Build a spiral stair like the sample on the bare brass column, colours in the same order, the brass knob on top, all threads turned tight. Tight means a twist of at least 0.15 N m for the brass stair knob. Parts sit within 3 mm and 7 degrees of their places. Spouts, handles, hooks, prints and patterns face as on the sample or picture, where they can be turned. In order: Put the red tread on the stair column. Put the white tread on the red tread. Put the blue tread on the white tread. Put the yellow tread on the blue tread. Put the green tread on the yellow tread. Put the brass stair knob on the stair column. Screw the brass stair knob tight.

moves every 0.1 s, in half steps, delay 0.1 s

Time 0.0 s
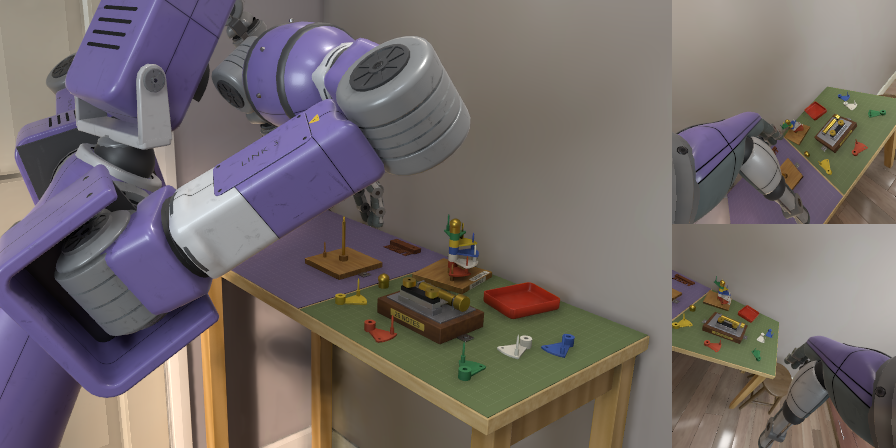C520 R496583486500600500594500535096t515488623i521606624m504606625r487607622e513533413 L476566586500600500407500464096t515512623i521394624m504394625r487393622e387553578

hold
B503501503
B510504511
B520508522
B530512532
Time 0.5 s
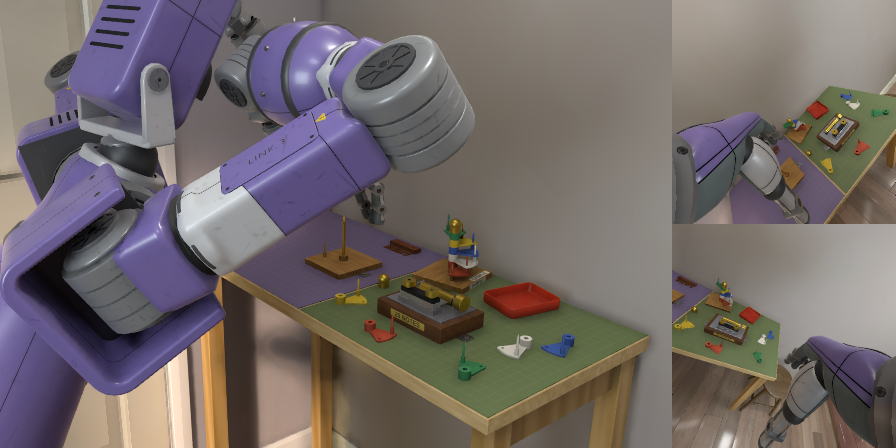C520 R497583491500600500592500538096t515488623i521606624m504606625r487607622e518533419 L474566590500600500408500461096t515512623i521394624m504394625r487393622e386553580

B538515541
B546519550
B552522558
B556524562
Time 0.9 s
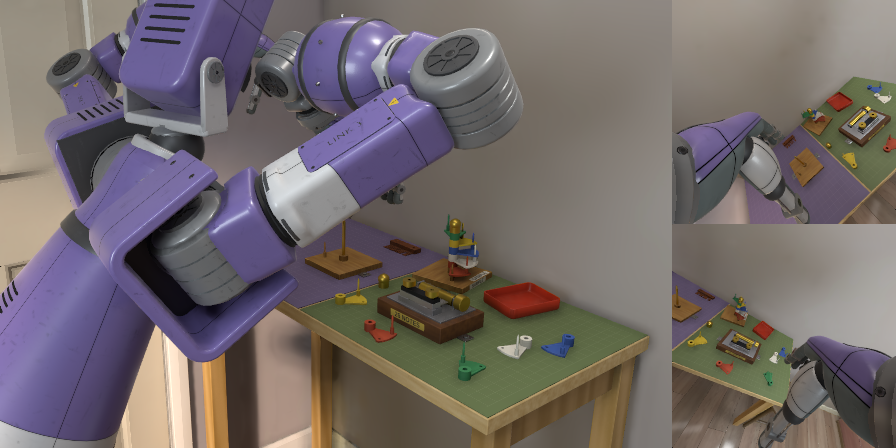C520 R507583518500600500586500551096t515488623i521606624m504606625r487607622e537533450 L469566613500600500414500448096t515512623i521394624m504394625r487393622e383553590

B560526567
B562527569
B561527569
B559527566
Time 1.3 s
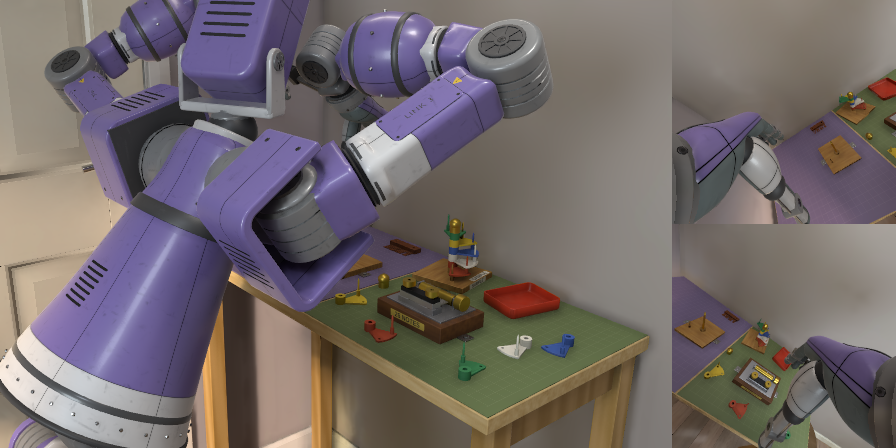C520 R512583563500600500571500570096t515488623i521606624m504606625r487607622e555533497 L453566647500600500429500430096t515512623i521394624m504394625r487393622e376554602

B556525562
B552522557
B546519551
B537515542
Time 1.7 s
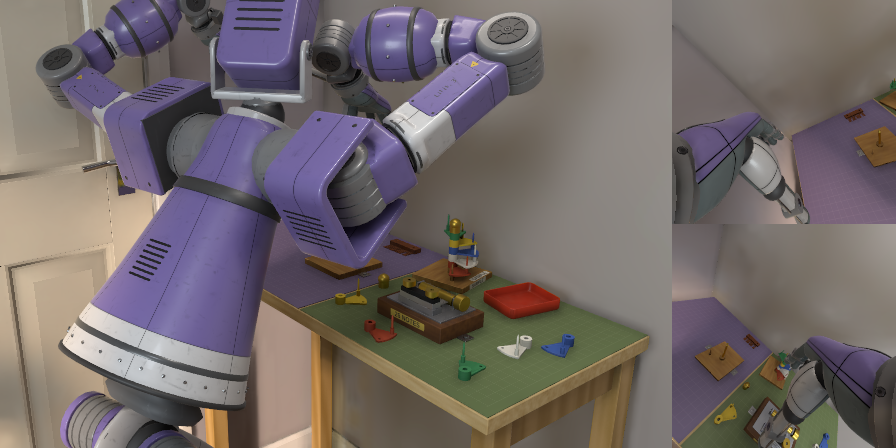C520 R510583592500600500560500580096t515488623i521606624m504606625r487607622e563533539 L439567666500600500440500420096t515512623i521394624m504394625r487393622e368553611

B530512533
B520508522
B511504512
hold
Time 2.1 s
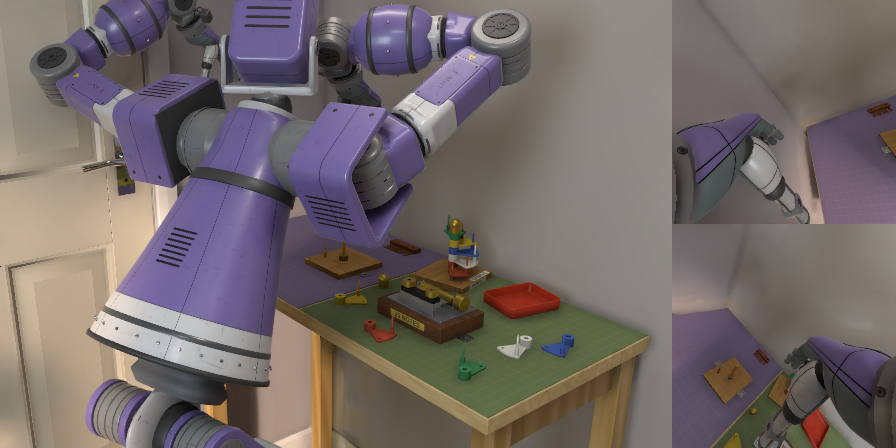C520 R506583606500600500554500584096t515488623i521606624m504606625r487607622e564533558 L430567675500600500446500416096t515512623i521394624m504394625r487393622e364553615

hold
hold
hold
hold
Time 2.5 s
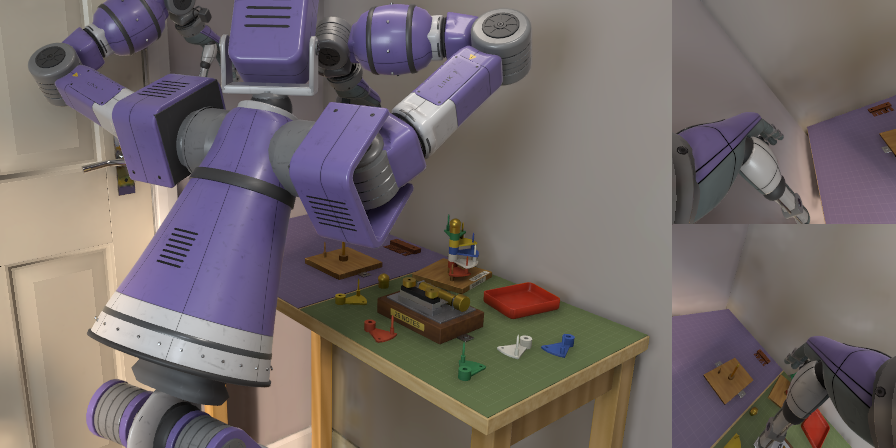C520 R507583605500600500554500584096t515488623i521606624m504606625r487607622e564533557 L430566674500600500446500416096t515512623i521394624m504394625r487393622e364553614

hold
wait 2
R500502500 L500502500
Re499496502 Le497500501
Re501490503 L500502500e497498503
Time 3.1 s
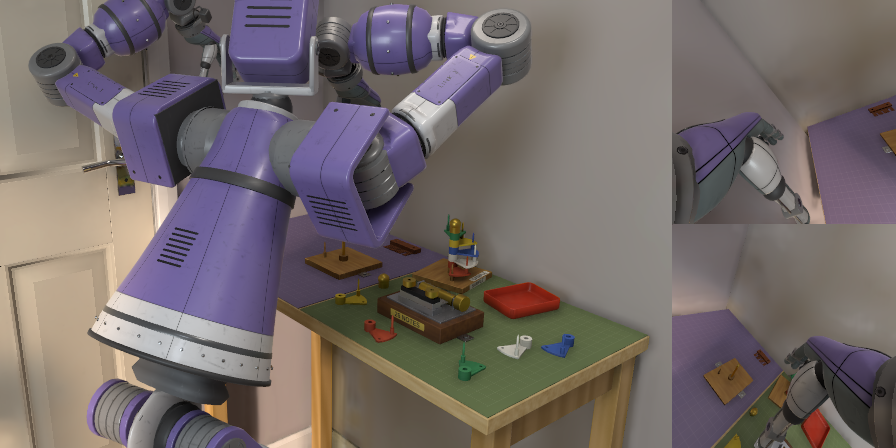C520 R507583605500600500554500584096t515488623i521606624m504606625r487607622e564533558 L430566674500600500446500416096t515512623i521394624m504394625r487393622e364553615

R500502500e501486503 Le497498503
Re499484502 Le497498503
Re499482504 Le496498505
Re501478504 L500502500e496498505
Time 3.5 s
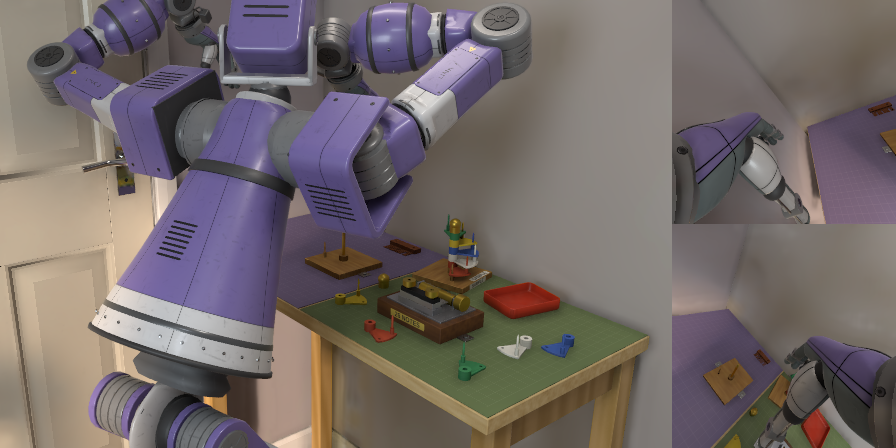C520 R507583605500600500554500584096t515488623i521606624m504606625r487607622e564530558 L430566674500600500446500416096t515512623i521394624m504394625r487393622e363553615

R500502500e499476504 Le496500505
Re499476504 Le498502506
Re497474503 Le499506508
Re496472501 Le503512510
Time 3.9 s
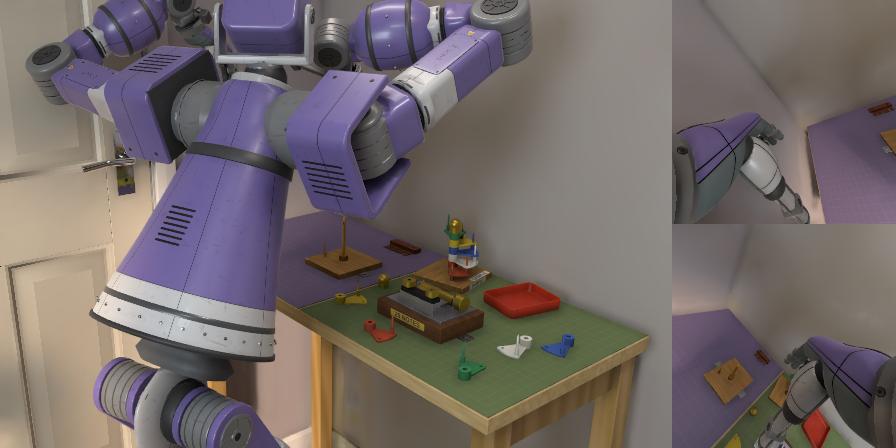C520 R507583605500600500554500584096t515488623i521606624m504606625r487607622e563524559 L430566674500600500446500416096t515512623i521394624m504394625r487393622e363553616

Re496476501 Le506512508
Re496478501 L499504502e505508504
Re494476498 Le504500499
R500500500e493474495 L500500500e502494494
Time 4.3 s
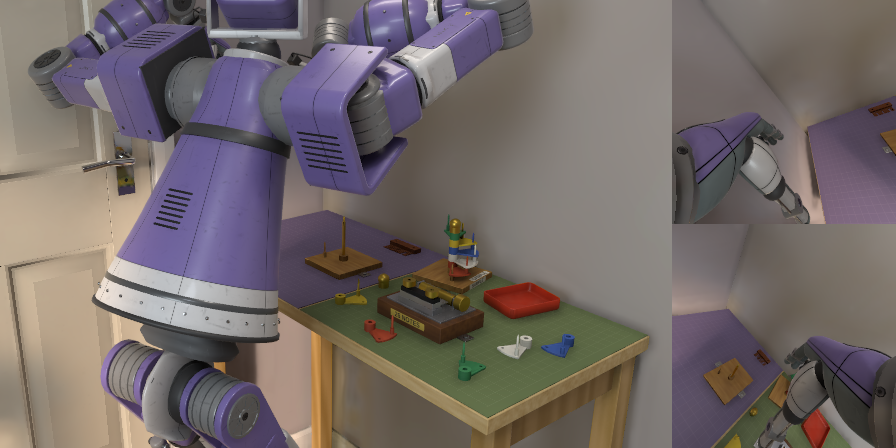C520 R507584605500600500554500584096t515488623i521606624m504606625r487607622e562518559 L431567674500600500446500416096t515512623i521394624m504394625r487393622e364555617

Re492474493 Le499488491
R500500500e492478493 Le499486491
Re494484494 L500500500e498488493
R500498500e496488494 L500496500e498490493
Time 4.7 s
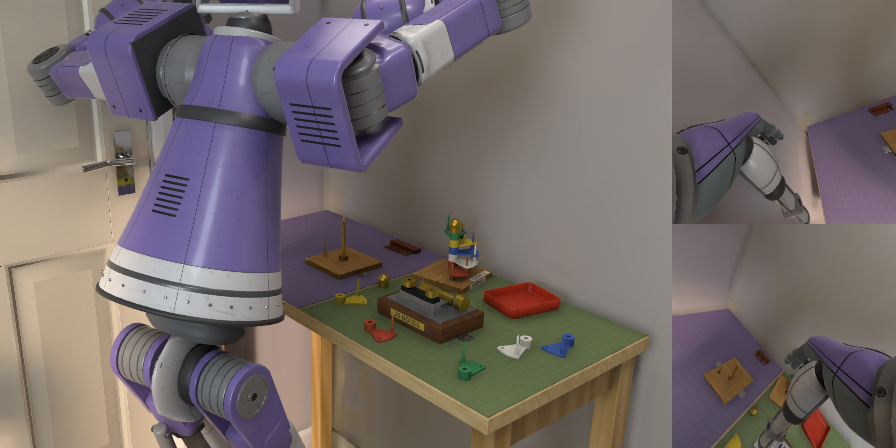C520 R507583605500600500554500584096t515488623i521606624m504606625r487607622e560513557 L431567674500600500446500416096t515512623i521394624m504394625r487393622e363553615

R500498500e497494497
hold
hold
hold
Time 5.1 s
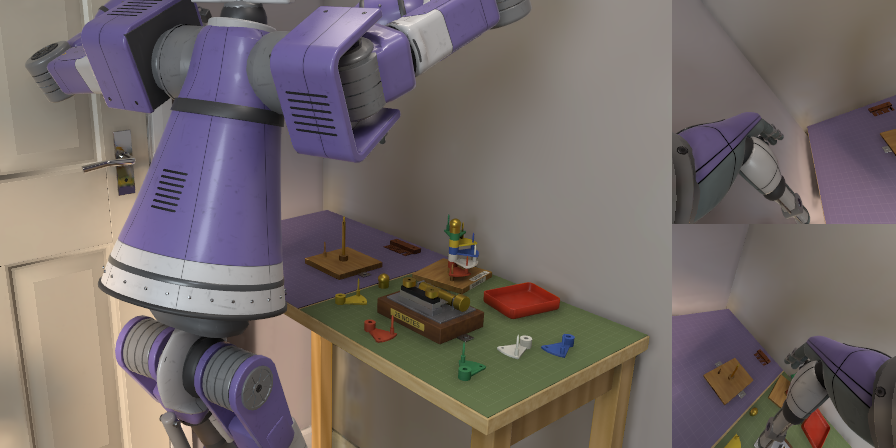C520 R507584605500600500554500584096t515488623i521606624m504606625r487607622e560513557 L431567674500600499446499416096t515512623i521394624m504394625r487393622e363552615

hold
hold
B501499500
B510495499
B523490498
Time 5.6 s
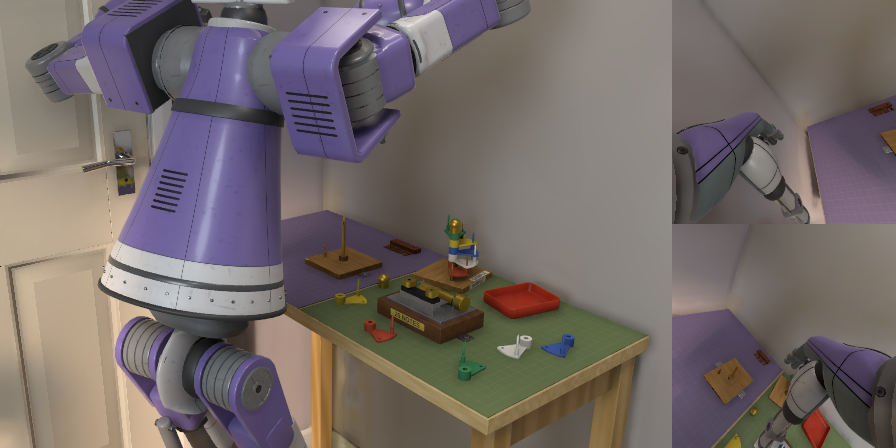C520 R507583605500600500554500584096t515488623i521606624m504606625r487607622e562513558 L431566674500600500446500416096t515512623i521394624m504394625r487393622e365552616

B534485497
B535485497
B524489498
hold
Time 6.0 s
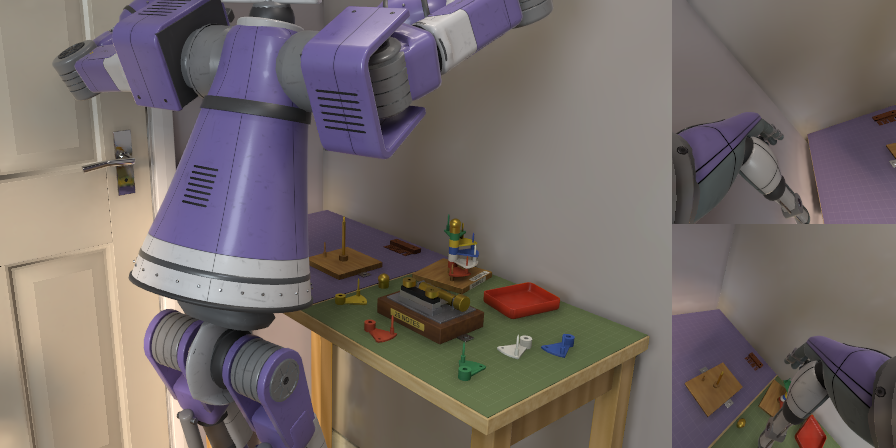C520 R521584614500600500555501584096t515488623i521606624m504606625r487607622e574513565 L446567684499600499445499416096t515512623i521394624m504394625r487393622e378552625

hold
hold
hold
hold
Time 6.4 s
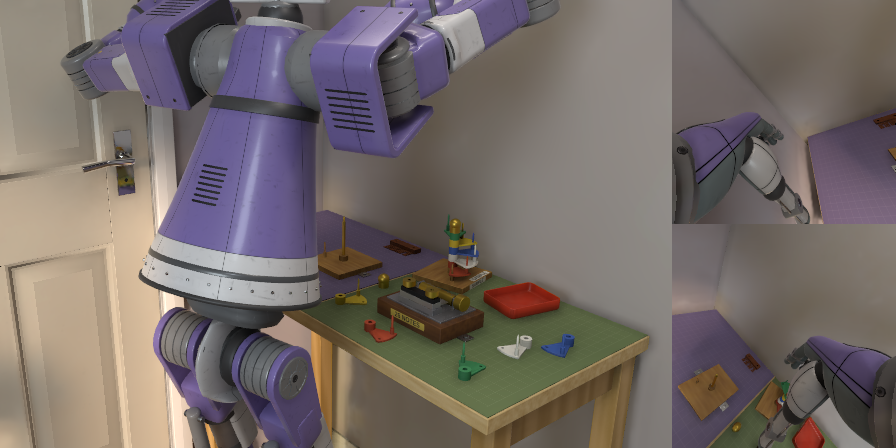C520 R520583613500600500555500584096t515488623i521606624m504606625r487607622e574513565 L445566683500600500445500416096t515512623i521394624m504394625r487393622e377552624

hold
L497498497
hold
hold
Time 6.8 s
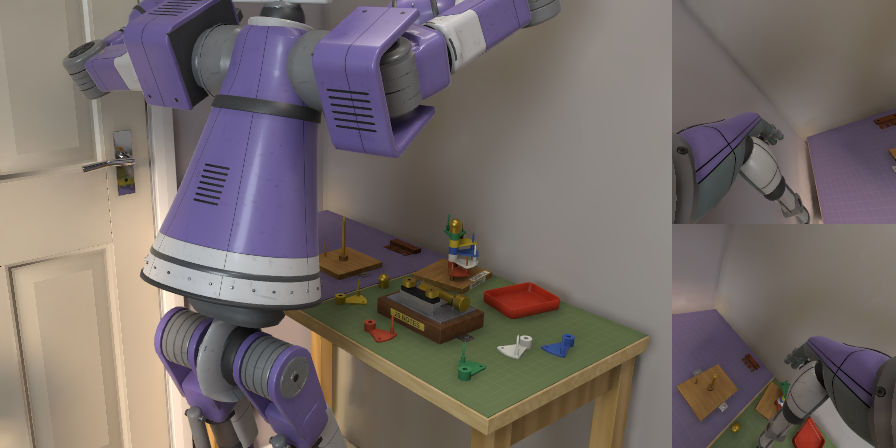C520 R520583613500600500555500584096t515488623i521606624m504606625r487607622e574513565 L445566683500600500445500416096t515512623i521394624m504394625r487393622e377552624

hold
hold
Rr500497501
Ri501500500m501500500r500476499
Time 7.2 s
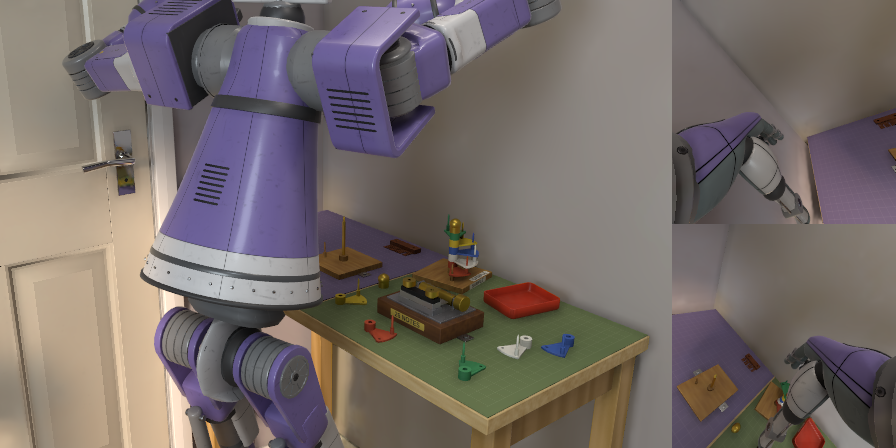C520 R521583614500600500555500584096t515488623i521606624m504606625r487607622e574513565 L445566683500600500445500416096t515512623i521394624m504394625r487393622e377552625

Ri502500500m502500500r501442481
Rr502440455
Ri502500500r503461449 L500500500
hold
